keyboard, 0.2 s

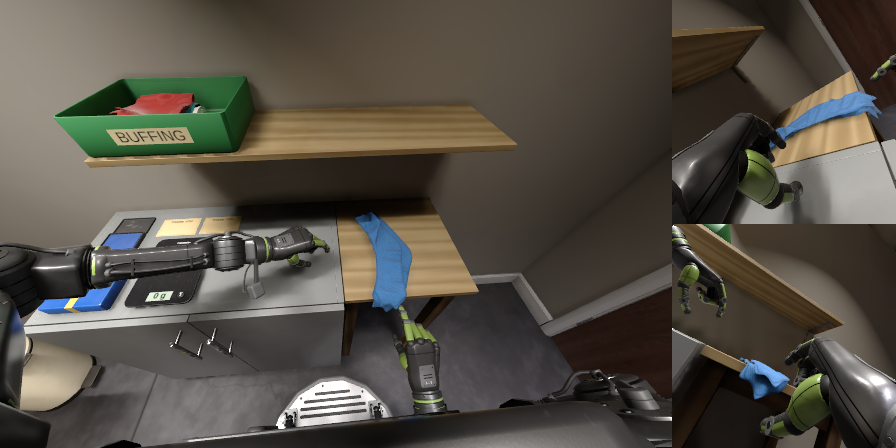R 158 589 188, -16 41 90, 5 -91 42, 55, tips 15 -1 124, 15 94 126, 6 44 74, -10 41 66, -21 39 60. L -52 511 340, 43 87 23, -78 49 -39, 32, tips 15 -14 124, 15 -79 126, 6 -43 74, -10 -40 66, -21 -39 59. Base. Camera 1382, 0 74 67, 100 0 0

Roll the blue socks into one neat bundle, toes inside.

R> a3 f3 w2 i1
